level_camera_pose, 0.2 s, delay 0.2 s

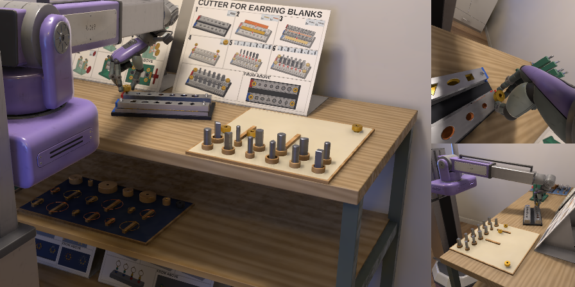R -243 569 1868, -4 100 2, -92 -3 -39, 16, tips 14 29 121, 24 63 123, 5 57 122, -8 29 64, -17 31 56. Base. Camera 626, 0 37 93, 100 -1 0
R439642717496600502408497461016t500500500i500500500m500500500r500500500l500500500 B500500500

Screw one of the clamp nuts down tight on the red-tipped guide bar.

R440643717498600504405497531000t505528488i497483495m500488494r500500499l501500500
